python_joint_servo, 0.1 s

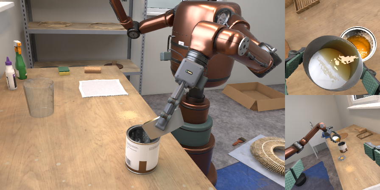R joints 48 46 -5 107 -68 69 -23, 489 -72 1371, 13 97 -18, 99 -15 -8, 138. L joints 23 71 11 63 -117 80 -59, 596 722 1067, 47 14 -87, -49 -78 -39, 116. Torso joints 458. Camera 855 1224 1391, -33 -86 -40, -94 33 6
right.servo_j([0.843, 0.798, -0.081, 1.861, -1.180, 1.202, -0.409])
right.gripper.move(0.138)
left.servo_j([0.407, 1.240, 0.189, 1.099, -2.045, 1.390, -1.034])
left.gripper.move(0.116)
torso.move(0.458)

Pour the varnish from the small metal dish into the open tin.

left.servo_j([0.436, 1.247, 0.159, 1.090, -2.059, 1.399, -1.080])
left.gripper.move(0.107)
